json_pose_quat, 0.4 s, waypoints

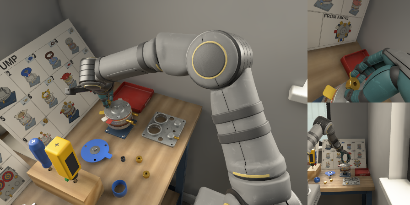R 534 -234 107, 0 2 -100, 39 -92 -2, 21, tips 12 22 104, 20 56 106, 5 56 105. Base. Camera 143 204 638, 33 -64 -69, -90 -43 -3
{"arm": {"position": [0.534, -0.234, 0.107], "rotation": [0.011, -0.979, -0.201, -0.002], "gripper": 0.021, "thumb": [0.012, 0.022, 0.104], "index": [0.020, 0.056, 0.106], "middle": [0.005, 0.056, 0.105]}, "base": [0.000, 0.000, 0.000]}

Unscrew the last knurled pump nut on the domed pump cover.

{"arm": {"position": [0.535, -0.233, 0.107], "rotation": [0.001, -0.969, 0.248, 0.002], "gripper": 0.022, "thumb": [0.013, 0.022, 0.104], "index": [0.020, 0.057, 0.106]}}
